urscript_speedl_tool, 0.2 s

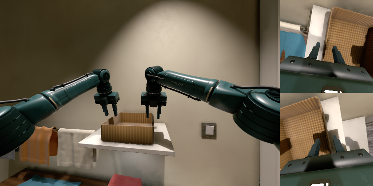R 65 113 465, 3 91 41, 99 2 -13, 42. L -155 112 505, 9 91 41, 99 -2 -17, 42. Base. Head 0 0. Camera 648, 0 0 100, 100 0 0

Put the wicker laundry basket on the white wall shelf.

speedl(in_tool([-0.060, -0.009, -0.091, 0.00, 0.00, 0.00]), a=5) # right
rq_move(158) # right
speedl(in_tool([-0.058, 0.003, -0.094, 0.00, 0.00, 0.00]), a=5) # left
rq_move(158) # left
set_base([0.000, 0.000, 0.00])
set_head([0.00, 0.00])
